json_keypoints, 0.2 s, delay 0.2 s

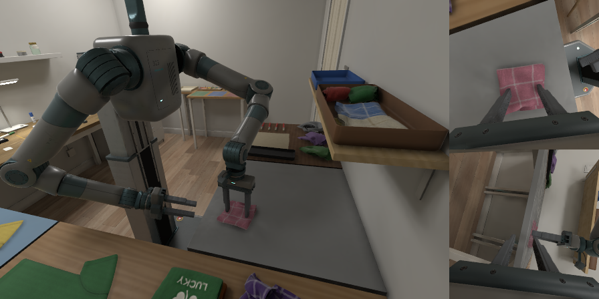R 249 -176 764, 93 25 -26, 25 7 97, 48. L 432 -156 775, 0 0 -100, -99 15 0, 70. Camera 591 -769 1377, -27 85 -46, 96 28 -5
{"right": {"points": [136.9, -206.4, 795.4, 240.3, -178.4, 731.6, 257.2, -173.6, 797.0]}, "left": {"points": [431.6, -155.5, 894.9, 387.1, -148.9, 774.9, 476.3, -162.8, 775.0]}}

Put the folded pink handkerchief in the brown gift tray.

{"right": {"points": [137.3, -206.6, 795.3, 240.6, -178.6, 731.5, 257.5, -173.9, 796.8]}, "left": {"points": [421.6, -156.4, 891.9, 377.8, -163.5, 771.6, 467.1, -149.8, 772.3]}}
